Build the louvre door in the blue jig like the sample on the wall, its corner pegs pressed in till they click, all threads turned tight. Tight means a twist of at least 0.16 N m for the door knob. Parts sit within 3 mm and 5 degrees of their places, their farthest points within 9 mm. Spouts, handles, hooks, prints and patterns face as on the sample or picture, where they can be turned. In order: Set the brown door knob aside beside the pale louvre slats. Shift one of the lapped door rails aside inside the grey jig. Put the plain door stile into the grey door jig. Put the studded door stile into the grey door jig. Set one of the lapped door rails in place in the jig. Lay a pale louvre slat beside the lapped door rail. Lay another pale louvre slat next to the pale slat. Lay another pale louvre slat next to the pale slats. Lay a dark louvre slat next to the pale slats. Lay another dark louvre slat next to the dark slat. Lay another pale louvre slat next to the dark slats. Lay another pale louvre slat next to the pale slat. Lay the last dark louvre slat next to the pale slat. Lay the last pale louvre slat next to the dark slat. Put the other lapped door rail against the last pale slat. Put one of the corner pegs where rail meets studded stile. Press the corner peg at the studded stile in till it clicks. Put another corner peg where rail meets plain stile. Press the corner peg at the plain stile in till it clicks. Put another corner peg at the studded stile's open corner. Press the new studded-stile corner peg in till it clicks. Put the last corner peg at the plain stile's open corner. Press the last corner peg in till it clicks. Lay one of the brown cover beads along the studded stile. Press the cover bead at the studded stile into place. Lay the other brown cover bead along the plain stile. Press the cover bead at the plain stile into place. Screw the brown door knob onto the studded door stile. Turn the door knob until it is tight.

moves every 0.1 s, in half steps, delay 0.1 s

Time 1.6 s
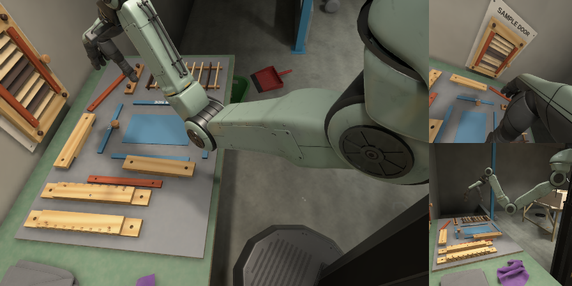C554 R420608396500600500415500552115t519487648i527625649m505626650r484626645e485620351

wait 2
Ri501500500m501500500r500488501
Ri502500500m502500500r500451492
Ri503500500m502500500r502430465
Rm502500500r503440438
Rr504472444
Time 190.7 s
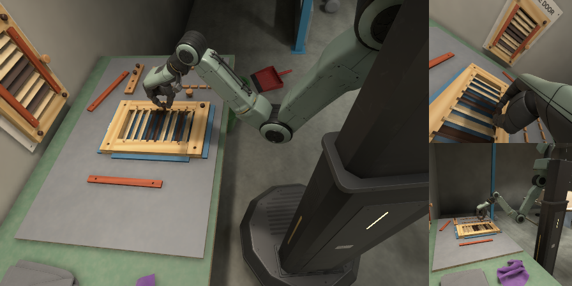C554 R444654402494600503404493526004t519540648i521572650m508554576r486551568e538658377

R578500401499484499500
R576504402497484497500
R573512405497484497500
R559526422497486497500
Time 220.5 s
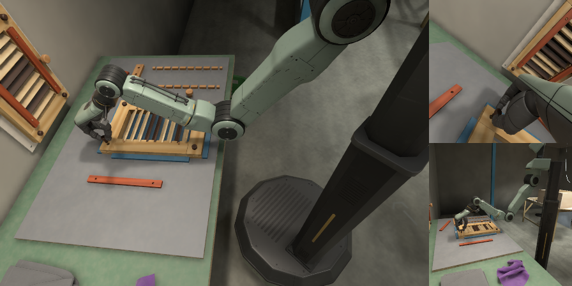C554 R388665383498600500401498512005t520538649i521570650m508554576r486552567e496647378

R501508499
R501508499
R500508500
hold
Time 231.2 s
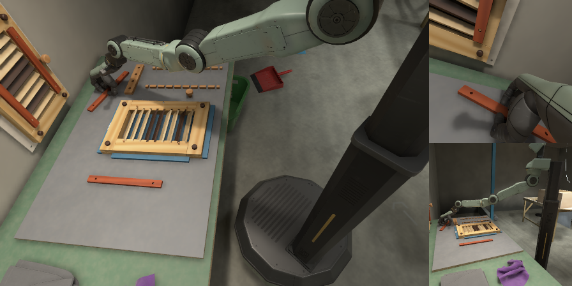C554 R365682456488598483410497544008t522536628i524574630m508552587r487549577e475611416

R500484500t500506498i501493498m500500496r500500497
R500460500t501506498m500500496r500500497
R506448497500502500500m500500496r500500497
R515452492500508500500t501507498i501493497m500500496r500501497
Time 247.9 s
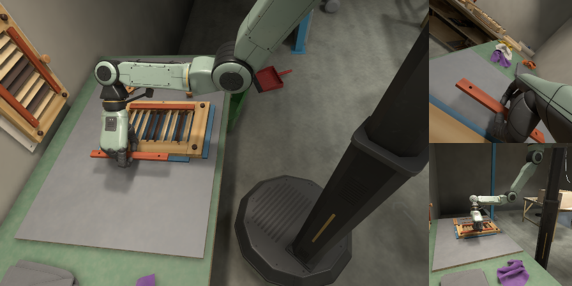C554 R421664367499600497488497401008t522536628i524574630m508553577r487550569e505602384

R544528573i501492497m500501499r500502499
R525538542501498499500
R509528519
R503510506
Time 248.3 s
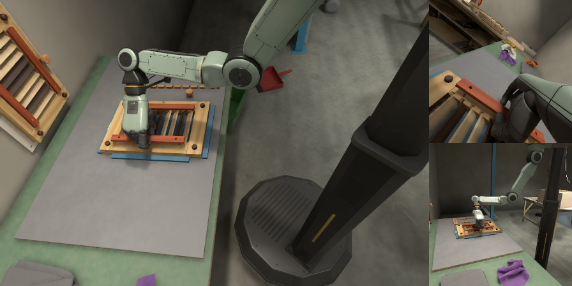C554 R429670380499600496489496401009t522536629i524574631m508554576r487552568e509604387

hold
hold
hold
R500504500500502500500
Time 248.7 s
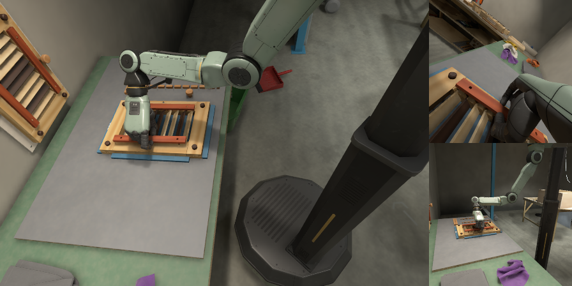C554 R429671381500600497489497401009t522536629i524574631m508554576r487552568e509604387

R500508500500504500500
R501510499
R501508499
R500506500499500501500
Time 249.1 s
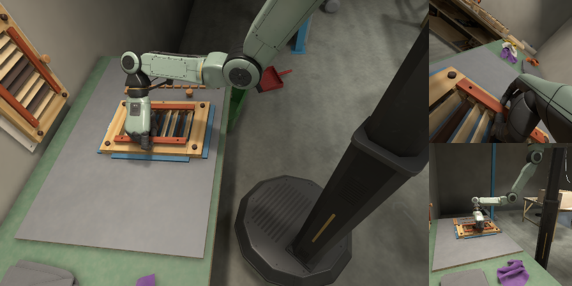C554 R429672381500600497487497401009t522536629i524574631m508554576r487552568e509604387

R500506500
R500508500
R500508500
R500504500
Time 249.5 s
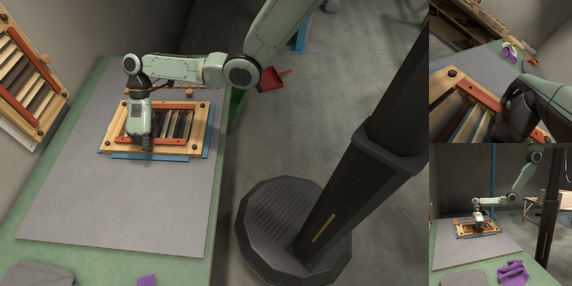C554 R429674380499600496487496401009t522536629i524574631m508554576r487552568e509604387

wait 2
Rt501503499i501496499
Rt500500499i500499500
Rt500499500i500501500
hold
Rt500499500i500501499
Rt500498500i500501500
Rt500494500i499505499m500500501r500500501
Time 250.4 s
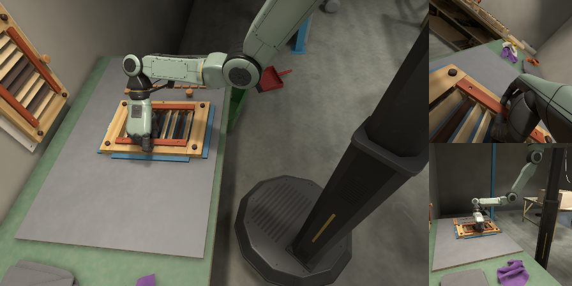C554 R429674380499600496487496401012t522534629i524576631m508554576r487552568e509604387

Rt500494500i499507500m500499506r500498505
Rt500497500i499505500m500498509r500497508
Rt500501500m500498509r500497508
R500494506m500500507r500499506
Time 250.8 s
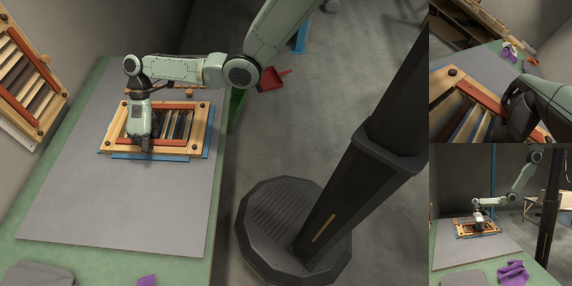C554 R429674380499600496487496401019t522529629i523582631m508552583r487549574e509604387

R502484514m500500505r500499504
R503484524
R505498533
R504510529r500500501
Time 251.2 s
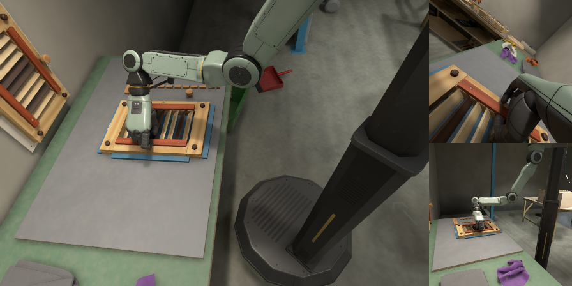C554 R430672384499600496487496401018t522530629i523582631m508552589r487548579e509603389

R504512513
R503512503
R504516499
R506516500
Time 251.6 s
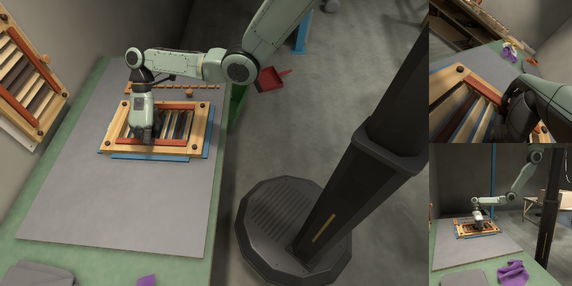C554 R430673387499600496487496401017t522531629i523582629m508552589r487548580e508603390

hold
Ri500500503
hold
hold
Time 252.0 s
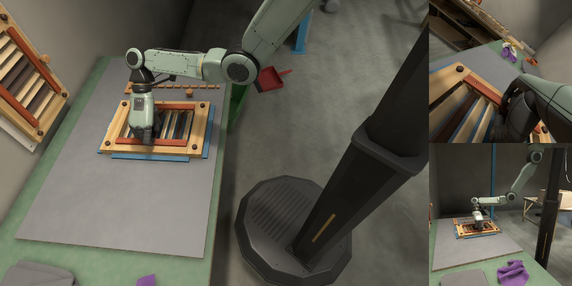C554 R430673387499600495487495401017t522531629i523582629m508552589r487548580e508603390

R501490501i500500504
R500466503i499501504
R499448501i500500501
R501448499i500500499
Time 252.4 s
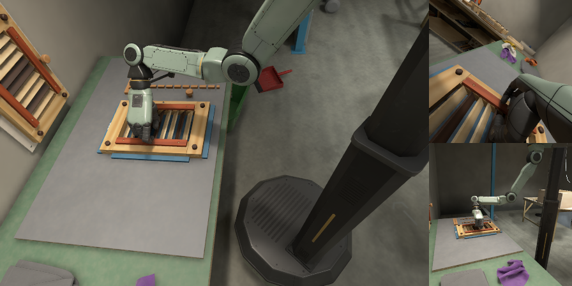C554 R430667387499600496487496401018t522531629i522582633m508552589r487548580e509604390

R500468497i500500498
R499490499
Ri500500499
hold
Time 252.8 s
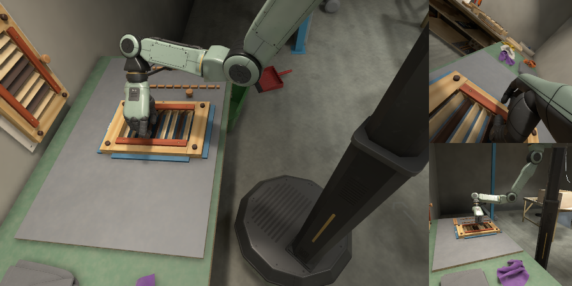C554 R430663387499600496487496401017t522531629i523582631m508552589r487548580e509604390

hold
Rt500497505i500504507m499500505
Rt500486515i501518517m498503524
Rt501474520i505533519m498527549
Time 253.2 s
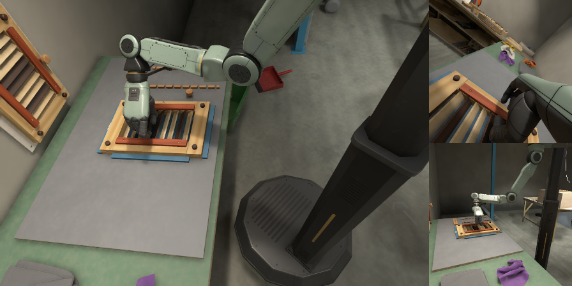C554 R430663387499600496487496401025t522526635i522589639m507551597r487548580e509604390

Rt501466514i507535510m500564552
Rt499470504i506520502m502562534
Rt497482499i504507500m502542512
Rt497492498i502504499m501520501
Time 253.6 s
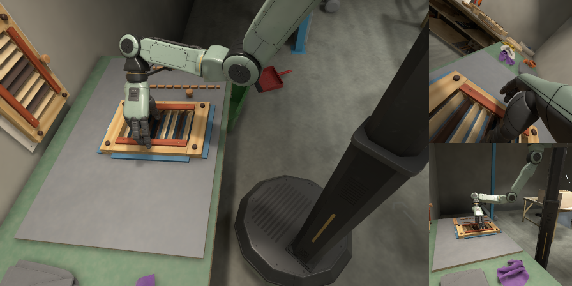C554 R430663387499600496487496401111t522489648i530623650m508616650r487548580e509604390

hold
R501498501t499503501i500499500m500499499
R506490513500504500500t499507501i500496500m500492499
R513482526500508500500t499510501i500493500m500489500
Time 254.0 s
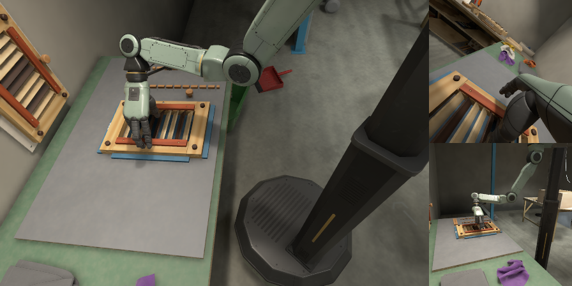C554 R431662388499600496486496401110t520490648i530618651m508620650r487548580e510604390

R523484547500512500500t500511500i501493499m500489500
R533488564500516500500t500510500m500489500
R538494576500520500500t500510500i500495499m500489500
R538496581501522499500t500510500i500494499m500489500
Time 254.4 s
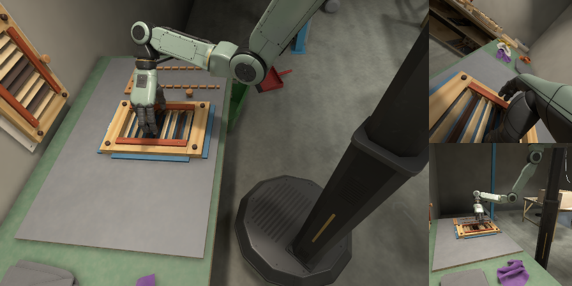C554 R437659401498600496474496404085t520504649i531610650m508606650r487548580e516606393

R541498582500520497500t500511500i500491500m500489500
R541498582501520499500t500511500i500490500m500489500
R541498582501522499500t500510500i500489500m500489500
R539498583501522499500t500510500i500489500m500495500
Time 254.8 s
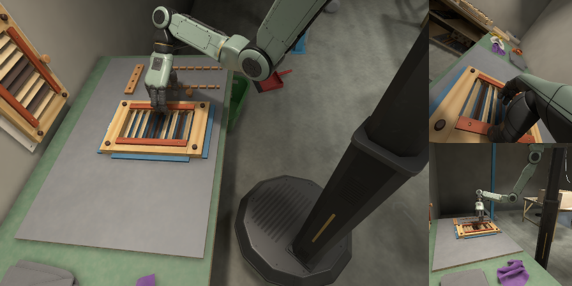C554 R446658419499600497458496409059t519517649i531598650m508592650r487548580e522607398

R539500583501520499500t500509500i500489500m500495500
R540504580501520499500t500499500i500499500m500498500
R536514573501520499500t500503499i500498499m500494499r500500499
R531524561501516499500t500501500i500497500m500498500r500501500
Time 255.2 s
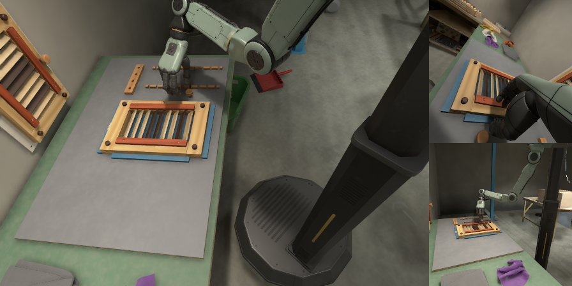C554 R455660437498600497445496417048t519522649i531591650m508587650r487548580e526606404

R519530539501510499500t500504500i500495500
R509530519t500503500i500496500r500500501
R503518506503502500500t500505500i500499500m500498500r500500499
Rt500501500i500499500m500501500r500499500
